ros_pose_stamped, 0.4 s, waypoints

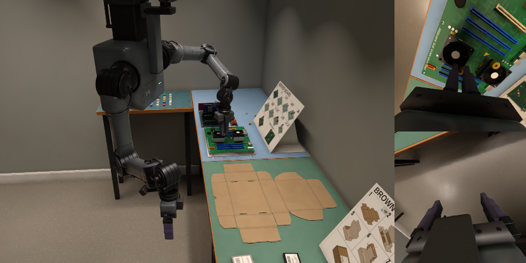R 313 -447 99, 0 0 -100, 24 -97 0, 94. L 336 324 86, 0 0 -100, 78 63 0, 14. Base. Camera 656 -1265 897, -25 86 -45, 96 28 -1
right_pose: {position: {x: 0.3133, y: -0.4475, z: 0.0992}, orientation: {x: 0.993, y: 0.121, z: 0.001, w: 0.002}}
right_gripper: {position: 0.0940}
left_pose: {position: {x: 0.3355, y: 0.3242, z: 0.0857}, orientation: {x: -0.431, y: -0.902, z: 0.001, w: 0.001}}
left_gripper: {position: 0.0139}
base: {forward: 0.0000, left: 0.0000, turn_left: 0.000}

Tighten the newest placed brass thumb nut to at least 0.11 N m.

right_pose: {position: {x: 0.3132, y: -0.4474, z: 0.0992}, orientation: {x: 0.993, y: 0.121, z: 0.001, w: 0.002}}
left_pose: {position: {x: 0.3356, y: 0.3244, z: 0.0858}, orientation: {x: -0.779, y: -0.628, z: 0.001, w: 0.001}}
left_gripper: {position: 0.0091}
base: {forward: 0.0002, left: 0.0001, turn_left: 0.000}
